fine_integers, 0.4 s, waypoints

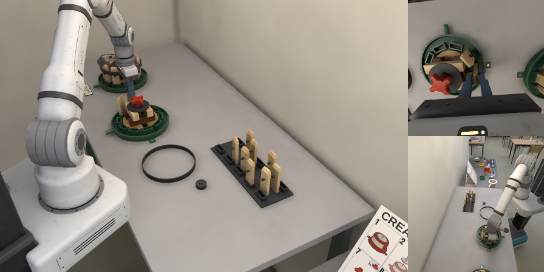R 553 315 105, -1 0 -100, 41 91 0, 17. Base. Camera -313 -759 896, 62 51 -60, 62 -78 -2
55315,31538,10456,-6580,-30666,44,1750,0,0,0

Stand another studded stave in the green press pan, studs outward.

55328,25577,14975,-3947,-31151,13,2350,26,0,0
